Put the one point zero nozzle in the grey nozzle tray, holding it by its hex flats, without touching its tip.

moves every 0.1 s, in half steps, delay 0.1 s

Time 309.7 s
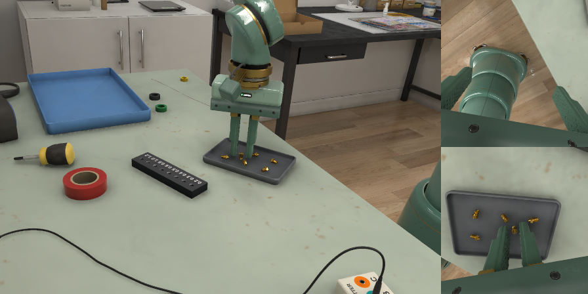C527 R514583413500600500401500517015e512476464 L595544353500600500405500531110e663506374

R500452500
R500434500500500500510
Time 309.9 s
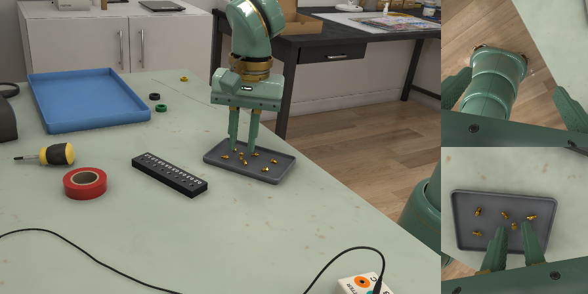C527 R513579413500600500401500517020e511474464 L595544353500600500405500531110e663506374

R500422500
R501420498501500498510
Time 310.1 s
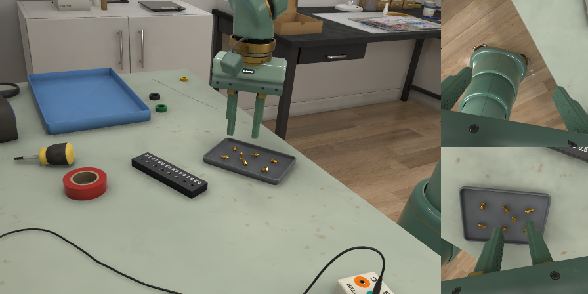C527 R513572413499600500401499517030e508468464 L595544353500600500405500531110e663506374

R502428501
R502450501
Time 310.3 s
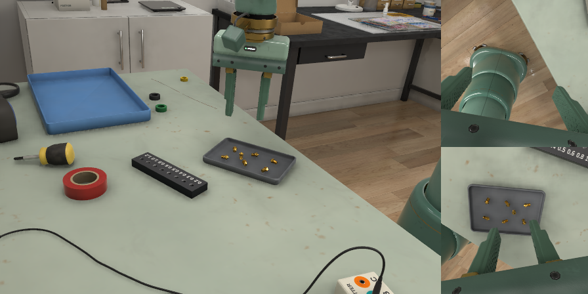C527 R513563413500600500401500517040e505459464 L595544353500600500405500531110e663506374

R500476500
hold
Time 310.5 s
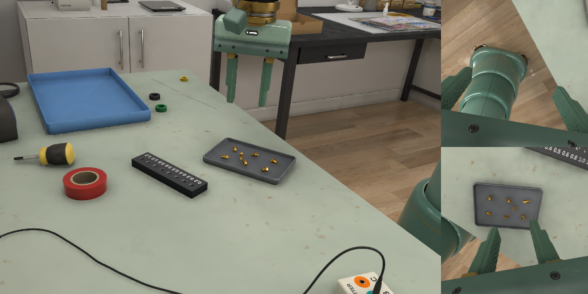C527 R514559413500600500401500517040e503452462 L595544353500600500405500531110e663506374

hold
hold
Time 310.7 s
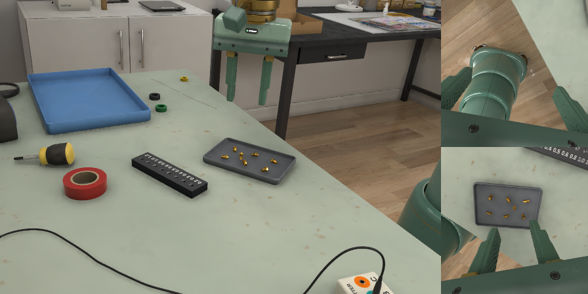C527 R513559413500600500401500517040e503452462 L595544353500600500405500531110e663506374

hold
hold
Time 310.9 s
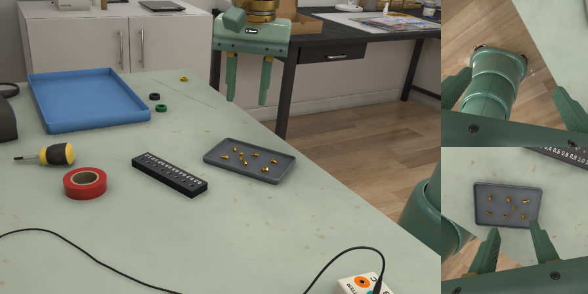C527 R513559413500600500401500517040e503452462 L595544353500600500405500531110e663506374

hold
hold
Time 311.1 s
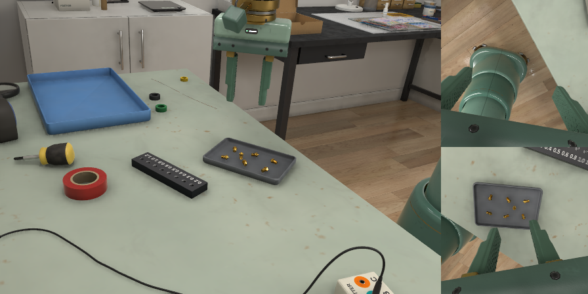C527 R513559413500600500401500517040e503452462 L595544353500600500405500531110e663506374

hold
hold
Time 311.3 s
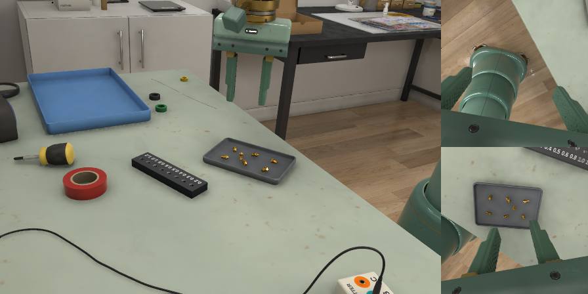C527 R513559413500600500401500517040e503452462 L595544353500600500405500531110e663506374

done
